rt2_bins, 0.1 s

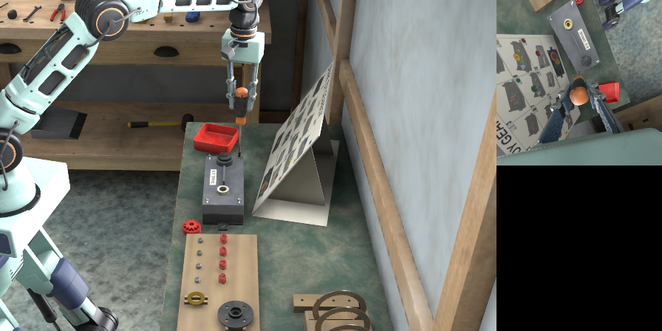R 479 412 241, -1 0 -100, -100 -1 1, 32. Base. Camera 799 -1054 1051, -16 81 -56, 98 22 3

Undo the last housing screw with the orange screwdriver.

0 128 128 126 128 128 138 255 128 128 128
